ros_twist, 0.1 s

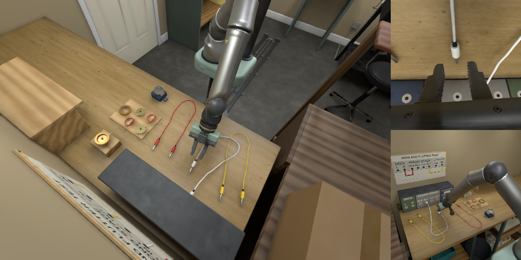R 627 261 61, 57 9 -82, -15 99 0, 30. Base. Camera 895 378 742, -45 -24 -86, -55 83 6

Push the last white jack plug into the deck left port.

twist: {linear: {x: 0.015, y: 0.001, z: -0.041}, angular: {x: 0.00, y: 0.00, z: 0.00}}
gripper: {position: 0.030}
cmd_vel: {linear: {x: 0.000, y: 0.000}, angular: {z: 0.00}}
